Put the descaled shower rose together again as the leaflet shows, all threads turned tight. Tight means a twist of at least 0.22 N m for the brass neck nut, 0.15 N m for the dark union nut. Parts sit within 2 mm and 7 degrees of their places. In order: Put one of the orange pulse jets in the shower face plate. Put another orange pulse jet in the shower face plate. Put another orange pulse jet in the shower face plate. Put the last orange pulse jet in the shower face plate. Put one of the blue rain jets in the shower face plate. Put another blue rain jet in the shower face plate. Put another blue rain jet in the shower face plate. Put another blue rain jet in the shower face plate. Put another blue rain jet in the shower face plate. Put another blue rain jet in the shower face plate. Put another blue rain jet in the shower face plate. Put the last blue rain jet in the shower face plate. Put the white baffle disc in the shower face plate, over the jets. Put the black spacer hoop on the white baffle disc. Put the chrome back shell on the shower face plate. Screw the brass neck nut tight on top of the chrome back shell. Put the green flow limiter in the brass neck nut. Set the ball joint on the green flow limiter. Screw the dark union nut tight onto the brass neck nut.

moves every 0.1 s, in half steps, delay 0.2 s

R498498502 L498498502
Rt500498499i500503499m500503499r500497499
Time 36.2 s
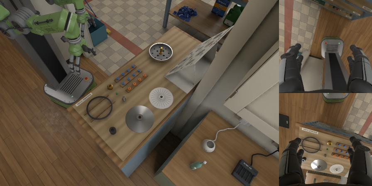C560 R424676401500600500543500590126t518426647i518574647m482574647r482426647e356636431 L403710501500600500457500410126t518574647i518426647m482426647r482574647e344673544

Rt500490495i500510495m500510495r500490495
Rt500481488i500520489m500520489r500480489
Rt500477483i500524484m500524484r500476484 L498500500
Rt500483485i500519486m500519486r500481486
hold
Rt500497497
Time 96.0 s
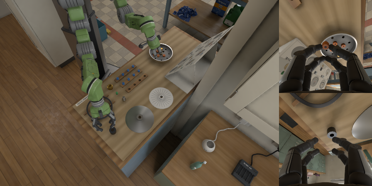C560 R455712326514591460595500532036t518474646i518526647m482526647r482474647e423677421 L529708453532594512463501593015t519515646i518484646m482495645r482506645e474679508

L553496584502460500500
L534508557502474498500t500493497i500510496m500508496r500491496
L517520533502484498500t500496499i500506498m500504498r500495498
L506516515t500497499i500504499m500503499r500497499
hold
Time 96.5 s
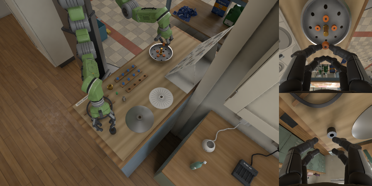C560 R455712326514591460595500532036t518474646i518526647m482526647r482474647e423677421 L544707476524594524428500570015t519515646i518484646m482495645r482506645e482676515

hold
Li500505498
L500502502
L500520502
L499542504e497522506
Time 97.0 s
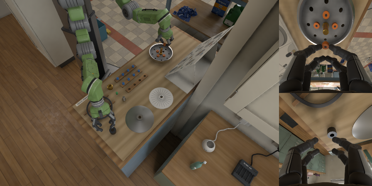C560 R455712325514591460595500532036t518474646i518526647m482526647r482474647e423677421 L545709477523594526426500567016t519516646i518484646m482494646r482506646e482678515

L501560504
L499564504
L500552502t500496498i500506498m500505498r500496498
L498536502498500500500i500505498m500504498
L498516502
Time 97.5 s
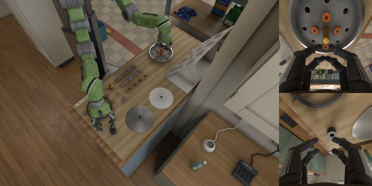C560 R455712326514591460595500532036t518474646i518526647m482526647r482474647e423677421 L545720477523594526426499567016t519516646i518484646m482494646r482506646e481684517

L497504504t500496499
hold
hold
L500500502t500497499i500504499m500503499r500497499
Lt500499500i500501500m500501500r500499500
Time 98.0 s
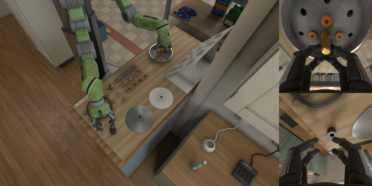C560 R455712326514591460595500532036t518474646i518526647m482526647r482474647e423677421 L545726477523594526426500567016t519515646i518484646m482494646r482506646e481686517

Lt500501500i500499500m500499500r500501500
Lt500501500i500499500m500499500r500501500
Lt500502500i500498500m500498500r500502500
Lt500503500i500497500m500497500r500503500
Lt500506500i500494500m500492500r500508500
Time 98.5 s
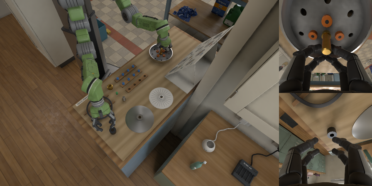C560 R455712326514591460595500532036t518474646i518526647m482526647r482474647e423677421 L545726477523594526426500567018t519517647i518482646m482493646r482508646e481686517

L499498504m500487500r500513500
L499486504t500502500i500497500
L498472502i500501500r500507501
L498454500500504500500i500501500m500496501
L494440497500510500500r500502500
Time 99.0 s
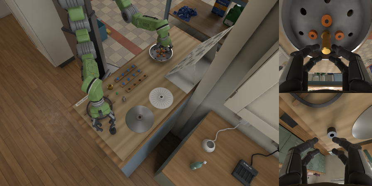C560 R455712326514591460595500532036t518474646i518526647m482526647r482474647e423677421 L545725477523594525426500567030t519523647i518477646m482481646r482519646e481686517

L482436483500518500500r500501500
L466442467500526500500
L447460446500536500500
L432476428500544500500
L423490416502552500500
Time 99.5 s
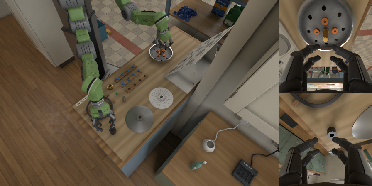C560 R455712326514591460595500532036t518474646i518526647m482526647r482474647e423677421 L542711473526594522435500576029t519522647i518478646m482478647r482522646e480680515

L418496409500560502500
L416502409500564502500
L414502409500566500500
L414502409498568500500
L414500411498570502500
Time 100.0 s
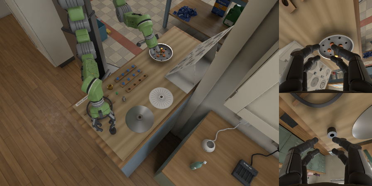C560 R455712325514591460595500532036t518474646i518526647m482526647r482474647e423677421 L522708450534594508479499598029t519522647i518478646m482477647r482522647e470680509

L414500411498568502500
L414500411498566502500
L414502411498564502500
L416502413498562502500
L417508417498556500500
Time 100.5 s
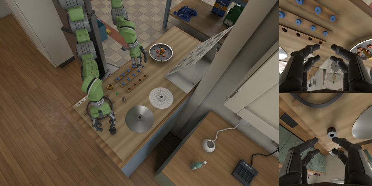C560 R455712326514591460595500532036t518474646i518526647m482526647r482474647e424677421 L499709425532594487540499592029t519522647i518478646m482477647r482522647e462680502

L422518424498550500500
L436534438498542502500
L452550455498534502500
L473554476498524502500
L489548490498514502500
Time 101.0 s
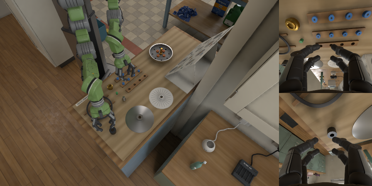C560 R455712325514591460595500532036t518474646i518526647m482526647r482474647e424677421 L478713403522594474578499562029t519522647i518478646m482477647r482522647e456676493

L500528500
hold
hold
hold
L499514504t500497500i500502500m500504500r500497500
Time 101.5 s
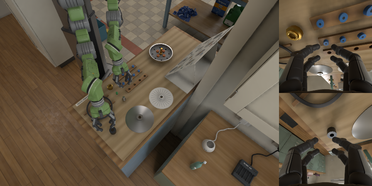C560 R455712326514591460595500532036t518474646i518526647m482526647r482474647e424677422 L475723399518594471585500553029t519522647i518478646m482477647r482522647e456678493

L499526504t500495500i500504500m500506500r500495500
L499522504t500495500i500504500r500495500
Lt500495500i500504500m500506500r500495500
L499502504t500495500i500504500m500506499r500495500
Lt500495500i500504500m500506500r500495500
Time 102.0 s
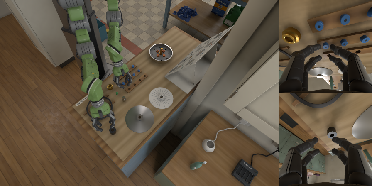C560 R455712326514591460595500532036t518474646i518526647m482526647r482474647e424677421 L475726399518594471585500553021t519518647i518481646m482482647r482518647e456679494

Lt500495500i500504500m500506500r500495500
Lt500495500i500504500m500505500r500495500
Lt500499500i500499500m500506500r500495500
Lt500500499m500506500r500495500
Lr500495500
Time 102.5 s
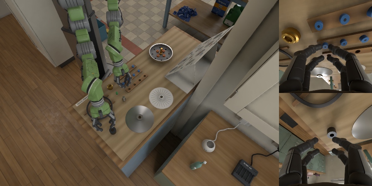C560 R455712326514591460595500532036t518474646i518526647m482526647r482474647e424677421 L475726399518594471585500553013t518513647i518484647m482490647r482511647e456679493

Lt500497499i500503499m500502499r500498499
Lt500493498i500508498m500507496r500493496
L499498504t500489497i500513496m500512494r500489494
L499482504t500489496i500514495m500513493r500488494
L499464504t500492497i500512496m500510495r500490496
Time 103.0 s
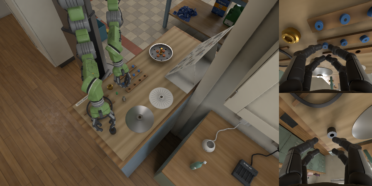C560 R455712326514591460595500532036t518474646i518526647m482526647r482474647e424677421 L475726399518594471585500553012t518513646i518484646m482495647r482507646e456679493

L506458513500496500500t500495498i500508497m500506497r500494497
L516464529500492500500t500496498i500506498m500504498r500496498
L537474552500482500500
L554482574500472500500t500495498i500508497m500506497r500494498
L567486593500462500500t500494498i500509497m500508497r500493497
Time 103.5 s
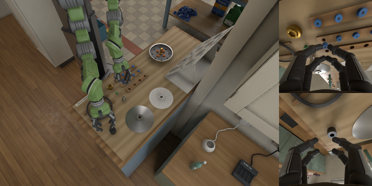C560 R455712325514591460595500532036t518474646i518526647m482526647r482474647e424677421 L476719402519594472584500555011t518512647i518485646m482495646r482507646e456679494

L575486600502454498500t500493497i500511496m500509496r500491496
L576486602502448498500t500492497i500512496m500510495r500490496
L576486604502446500500t500491496i500513495m500511494r500489495
L576484606502444500500i500514495m500512494r500488495
L576484606502444498500
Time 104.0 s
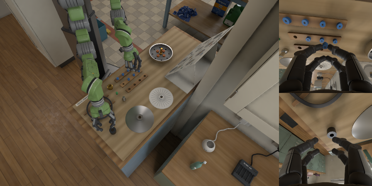C560 R455712326514591460595500532036t518474646i518526647m482526647r482474647e424677421 L494715425527594479560500580011t518512647i518485646m482495646r482507646e460686507

L576486606502446498500
L576486604502450498500
L571486599502456500500
L564488590502462500500
L550490572502474498500
